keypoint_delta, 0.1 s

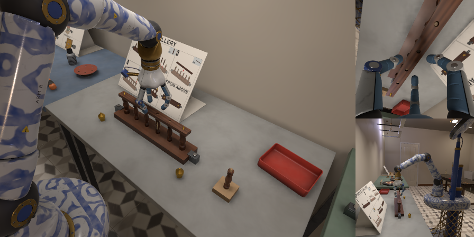R -73 481 651, 1 100 -1, 65 0 76, 58, tips 0 -37 147, 32 19 147, -32 19 147. Base. Camera 616, 2 64 77, 100 -3 0

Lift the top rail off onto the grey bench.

R500514500505500507494500494t500507500i494497500m506496500
